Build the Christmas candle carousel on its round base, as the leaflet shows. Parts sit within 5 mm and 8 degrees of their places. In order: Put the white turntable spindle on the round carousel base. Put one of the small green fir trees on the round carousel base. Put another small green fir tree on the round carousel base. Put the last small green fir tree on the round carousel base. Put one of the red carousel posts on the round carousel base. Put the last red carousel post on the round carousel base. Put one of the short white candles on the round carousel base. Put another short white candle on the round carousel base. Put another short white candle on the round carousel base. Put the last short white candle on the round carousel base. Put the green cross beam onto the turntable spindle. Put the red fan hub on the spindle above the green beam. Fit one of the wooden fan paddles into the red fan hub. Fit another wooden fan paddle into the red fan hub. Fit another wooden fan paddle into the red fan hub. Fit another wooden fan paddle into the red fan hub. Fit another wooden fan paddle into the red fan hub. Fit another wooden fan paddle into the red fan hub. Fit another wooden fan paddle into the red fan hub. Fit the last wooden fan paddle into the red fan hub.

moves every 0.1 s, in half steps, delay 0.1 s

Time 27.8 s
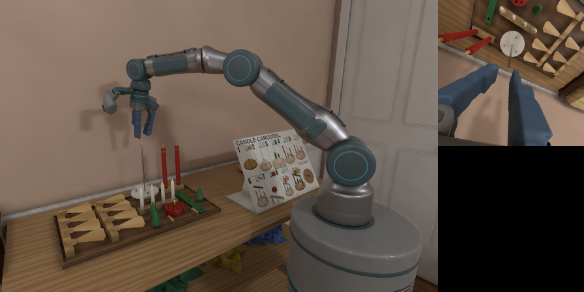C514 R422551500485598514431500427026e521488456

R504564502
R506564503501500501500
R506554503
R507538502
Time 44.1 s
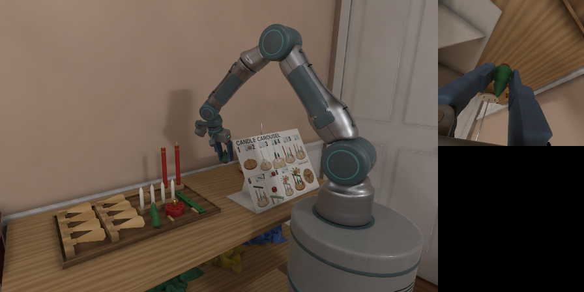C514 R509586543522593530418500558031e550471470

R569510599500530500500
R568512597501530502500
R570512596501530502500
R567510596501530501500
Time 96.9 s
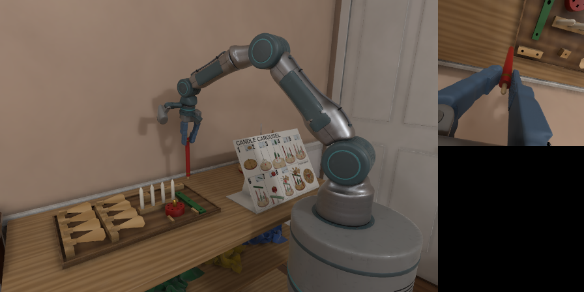C514 R467567540488598518415499447018e546474470

R602498560
R602498560
R601498561
R603500562
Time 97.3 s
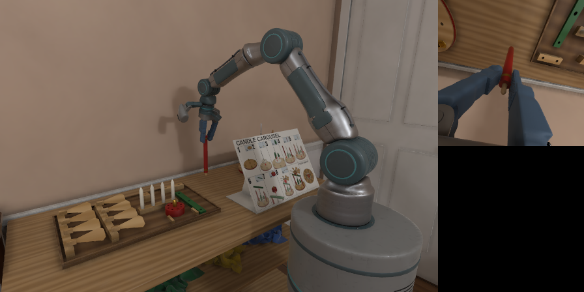C514 R487567552488598518415499447018e555470474

R602500560
R602498560
R602498560
R602500560
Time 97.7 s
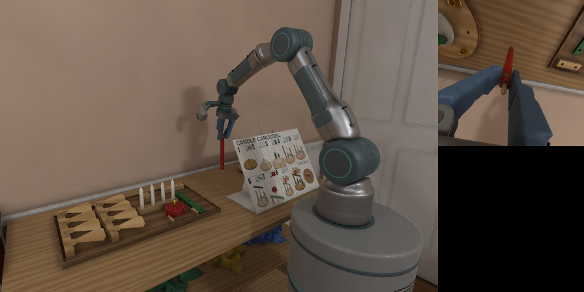C514 R507567565488598518415499447018e564470479

R600500559
R600500559
R598500558499500497500
R588504551
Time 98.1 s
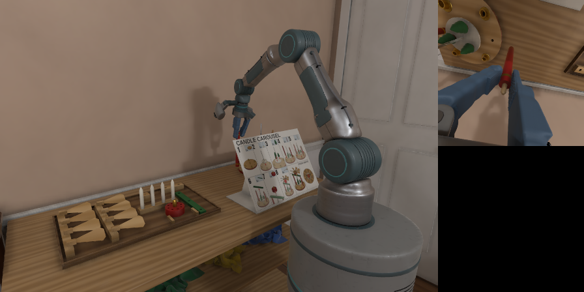C514 R528568577488598518415499447018e571471485

R564514537
R539518521
R516512508
hold
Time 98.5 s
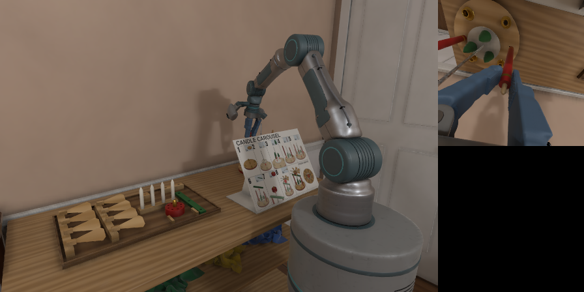C514 R539571584489598517415500447018e574473489

hold
hold
hold
hold
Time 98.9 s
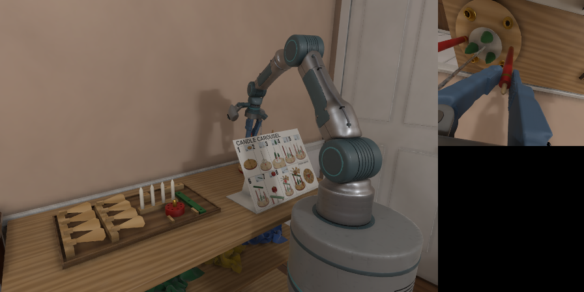C514 R540571584489598518415500447018e574473489

hold
R496498495
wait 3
R500502500502500501500
R499508502
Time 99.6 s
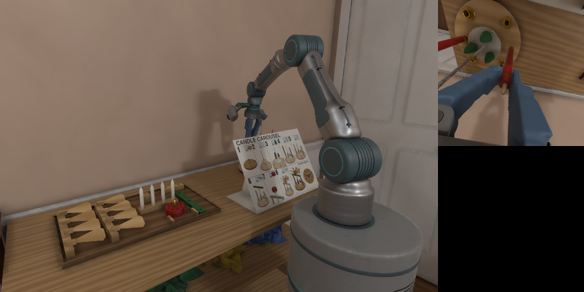C514 R539572584489598518415500447018e574473489

R500512500
R500508500
R499508497
R499508497
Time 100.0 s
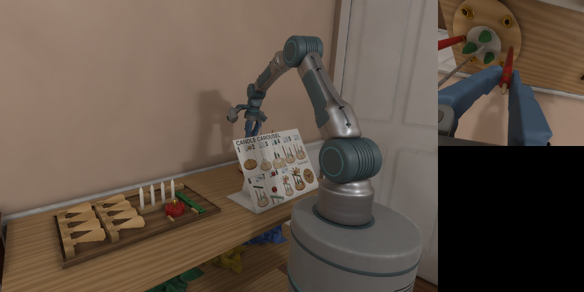C514 R539574584489598518415500447018e574474490

R499516497
R499518497
R499514497
hold
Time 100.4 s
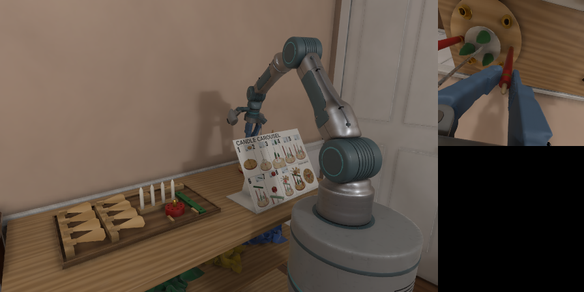C514 R539577584489598518415500447019e573475491

hold
R502500497500500500516
hold
hold
R499500497
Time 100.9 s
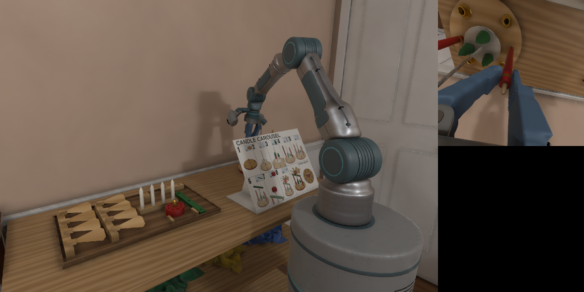C514 R539578584489598519415500447030e573475491

hold
hold
R500484496
R499464494
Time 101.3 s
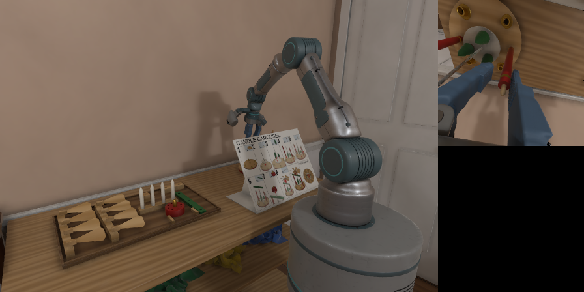C514 R539577584489598518415500447035e573474490

R500436493
R501412491
R493408481498500499500
R477420465
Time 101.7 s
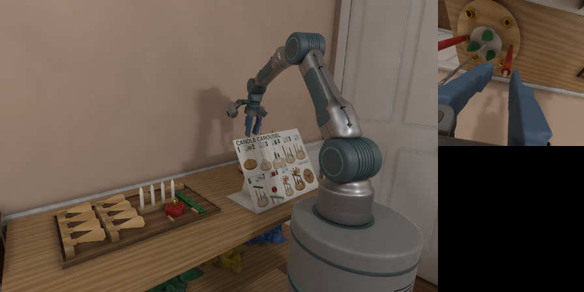C514 R539562582489598518415500447035e575470485

R454456445497498498500
R434494428495498497500
R422522418495498497500
R419532415495498497500
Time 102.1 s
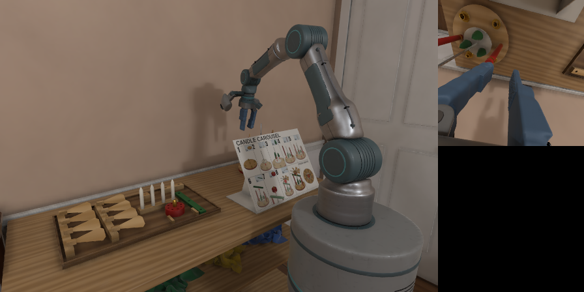C514 R527559570490598516416500446035e571467478

R421528416495498497500
R421528416494498498500
R421530415494496498500
R422530415
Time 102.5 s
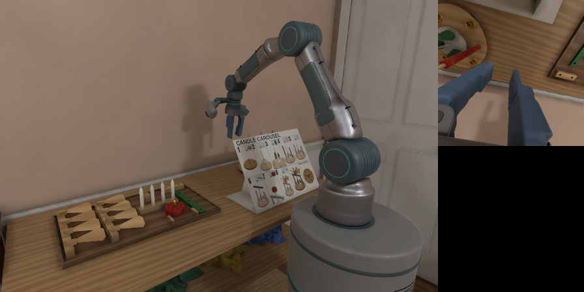C514 R511566553492599512416500445035e564466473

R421530417497498498500
R420530418495498497500
R422530419494496498500
R423530418494496498500
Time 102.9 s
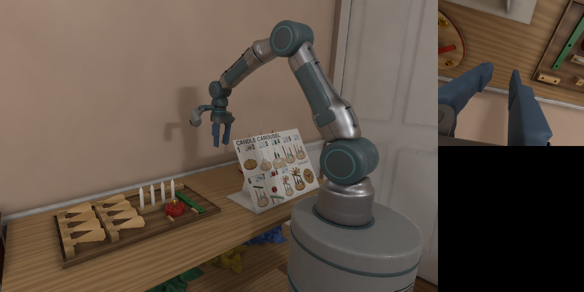C514 R494572537495599510417501444035e556467469

R423528418494498498500
R422528416494498498500
R421528417494498498500
R423530418
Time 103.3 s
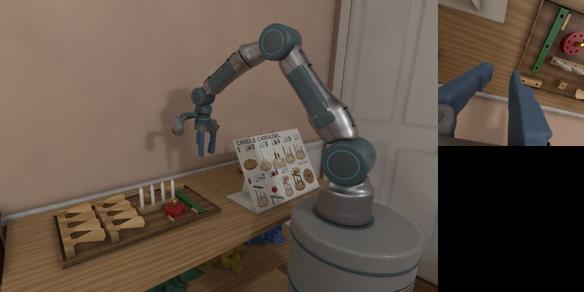C514 R478579521497600506418501442035e547470465

R423530418496498499500
R423530418494496498500
R425528419
R427528424496498499500
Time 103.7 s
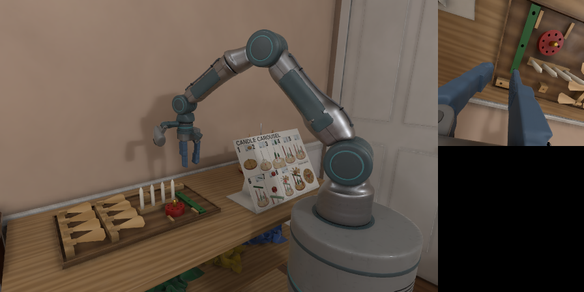C514 R462585505499600503419501441035e536476461

R439522435496498499500
R454516451496498499500
R473508470
R489502484
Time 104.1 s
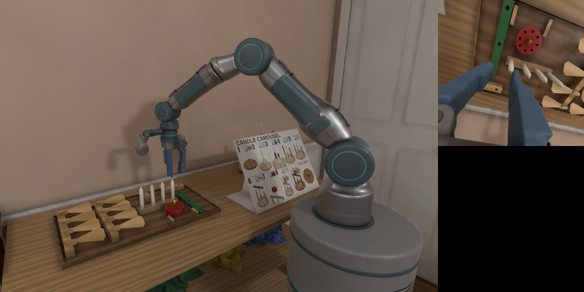C514 R451589494500600501420501440035e528481458

hold
hold
R504496501500500500500
hold
R503508500500500500494
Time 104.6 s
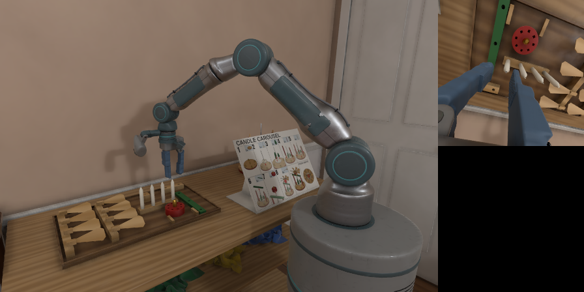C514 R451589494500600501420500440035e528481458

R501526498
R501544498499500502500
R501552498
R504548501
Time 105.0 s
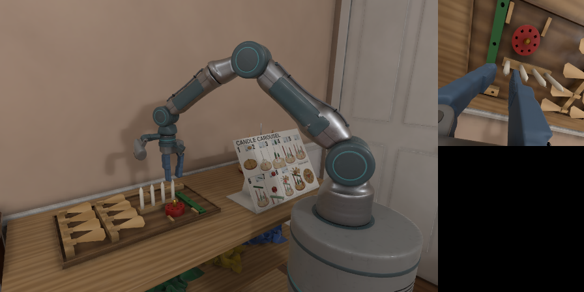C514 R451596494499600500420500440029e526484459

R504536501
R504520501
R504506501
hold
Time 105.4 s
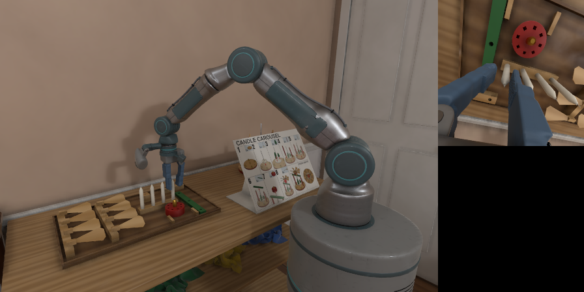C514 R451603494499600500420499440029e524486460

hold
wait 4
R504496501
hold
hold
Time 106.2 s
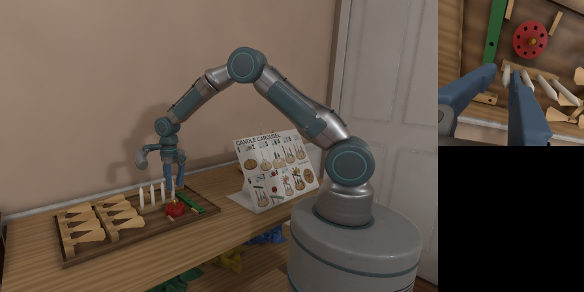C514 R451603494499600500420499440029e524486460

hold
R503498500500500500472
hold
hold
hold
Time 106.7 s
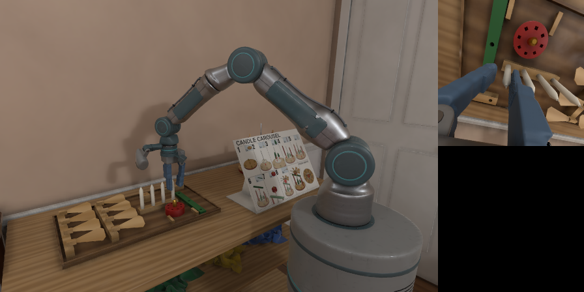C514 R451603494499600500420500440014e524486461

hold
hold
R503492500
R503470500
R503442500
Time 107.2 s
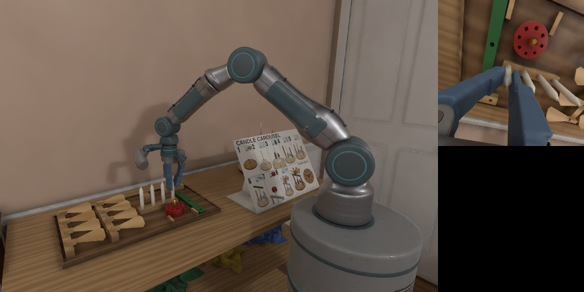C514 R452602494499600500420500440013e525485460

R509412504
R520400513500498500500
R546410532500496500500
R572434551500494500500
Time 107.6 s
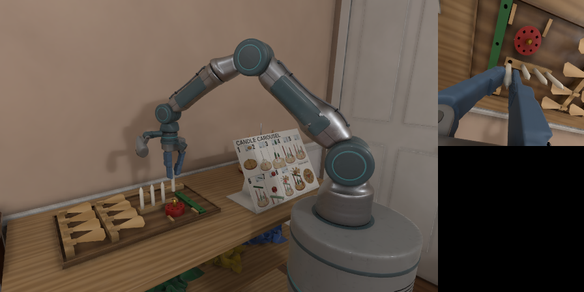C514 R454586496499600501420499439013e533477459

R590460566498494499500
R597476571498494499500
R599488571501494498500
R601490572501492498500
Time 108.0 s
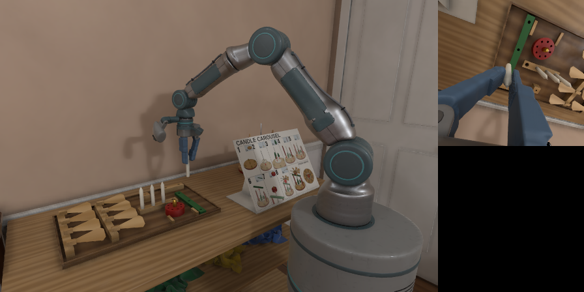C514 R471579509499600499423498436013e544471463

R601490573501492498500
R599490572501492498500
R599490572501494498500
R600490571501492499500
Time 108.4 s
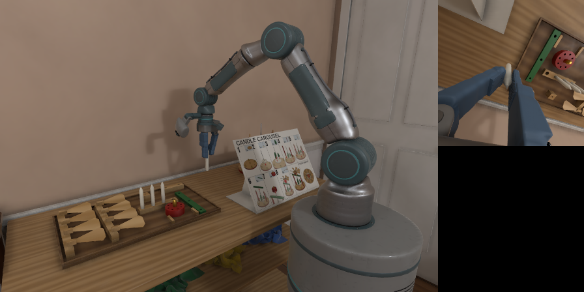C514 R491577523499600500427499432013e554467467

R599490573501492499500
R599492573501492499500
R599490573501494499500
R599490571501494499500
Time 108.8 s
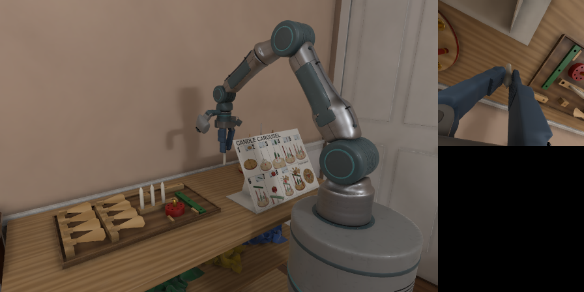C514 R511576538499600500431499428013e563466472

R598490572501494499500
R598492572501492499500
R599492572500492497500
R598490571501492499500
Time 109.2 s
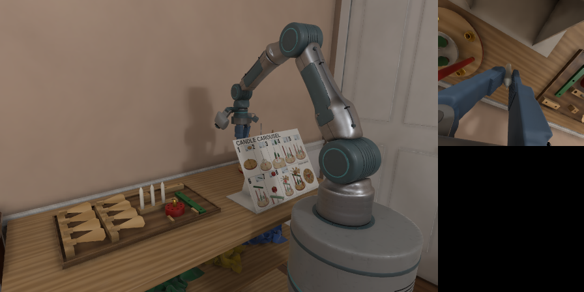C514 R530574553499600500434499425013e570467478

R597490572502494499500
R598492572502494499500
R597492570500492497500
R598492570502492499500
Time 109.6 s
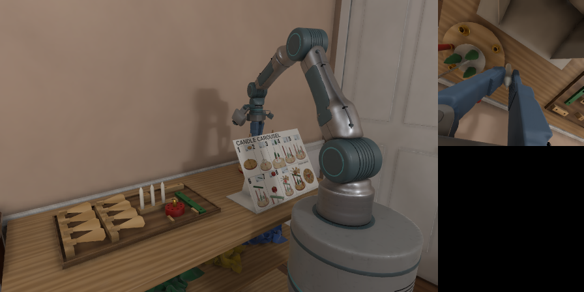C514 R550573568499600500438499422013e577470486

R597494572502492499500
R596498570502494499500
R593514568502494499500
R587534563502494499500
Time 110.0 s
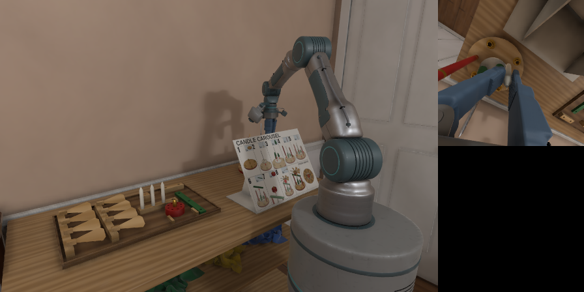C514 R570573582499600500442499418013e585476496

R568566548502494499500
R546586531
R521586513502498499500
R507566503
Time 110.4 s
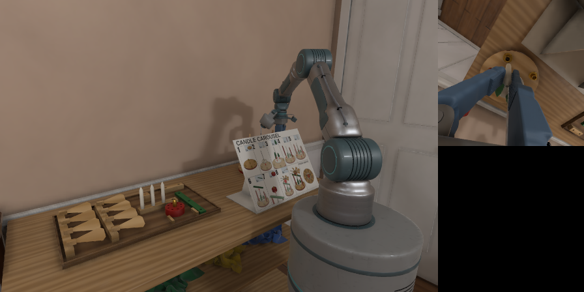C514 R582587592499600500445499416013e589486505

R499536498
R498512497
hold
hold
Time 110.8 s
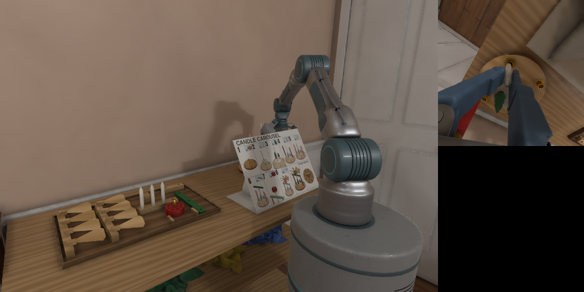C514 R583594592500600500445500416013e589487507

hold
hold
hold
R497496495
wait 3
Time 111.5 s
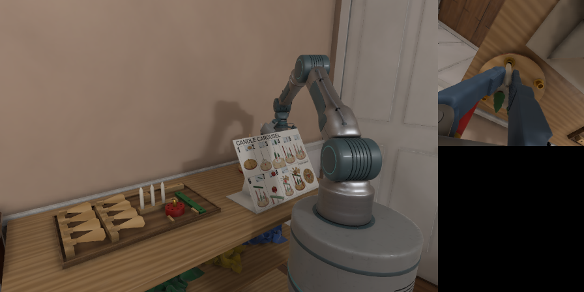C514 R582594592500600500445500416013e588487506

R499502496499500498500
R498504494
R498506494501500497500
R499506496
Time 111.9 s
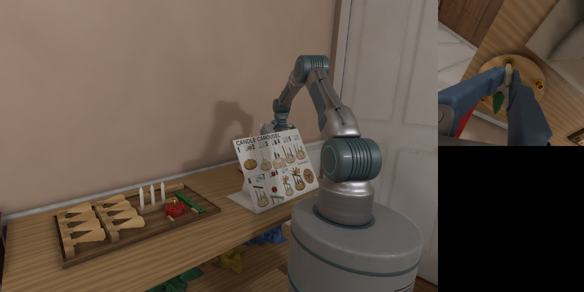C514 R582595591501600500445500416013e588488507

R501506497
R501508497
R501512497
R498516497
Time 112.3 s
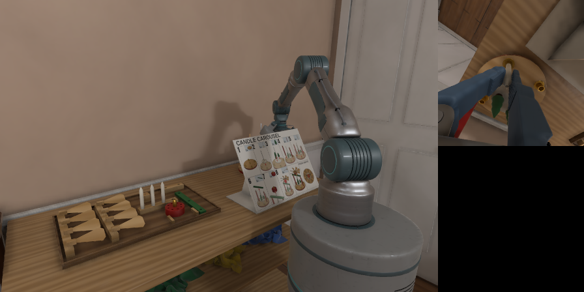C514 R582597591501600500445500416013e588488507

R499518498
R501516497
R501508497
hold
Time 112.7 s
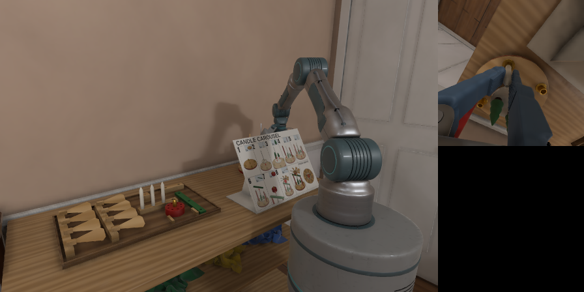C514 R582601591501600500445500416013e588490508

hold
R498498497500500500515
hold
hold
R501496497
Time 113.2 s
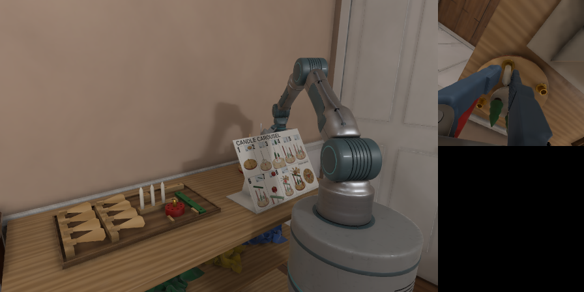C514 R582601591501600500445500416028e588490509

R501492497
R499474496
R497450495
R497420495
